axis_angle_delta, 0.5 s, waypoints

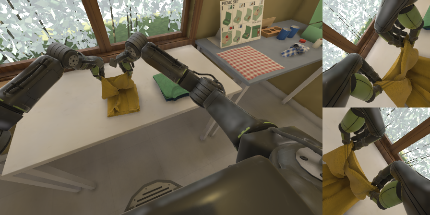R 662 -49 136, 14 -6 -99, 88 46 10, 2, tips 16 33 123, 21 53 124, 5 48 126, -13 47 122, -28 49 109. L 671 74 139, 14 0 -99, -87 48 -12, 1, tips 14 -31 123, 18 -48 125, 5 -47 126, -13 -47 122, -27 -49 109. Base. Head -20 52. Camera 95 -25 545, 57 -21 -79, -34 -94 0

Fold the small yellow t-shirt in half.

right position: -0.7 -1.3 0.2; rotation: 0.08 -0.23 0.97 5.6; gripper: 0.0; thumb: 0.1 1.4 -0.5; index: -0.1 -0.8 -0.4; middle: 0.0 -0.6 -0.3; ring: 0.0 0.1 0.0; little: 0.0 0.0 0.0
left position: -1.9 -1.3 0.1; rotation: 0.04 -0.23 0.97 5.5; gripper: 0.0; thumb: 0.2 -1.8 -0.6; index: 0.2 1.2 -0.5; middle: -0.1 0.5 -0.3; ring: 0.0 0.0 0.0; little: 0.0 0.0 0.0
base: 0.0 0.0 0.0
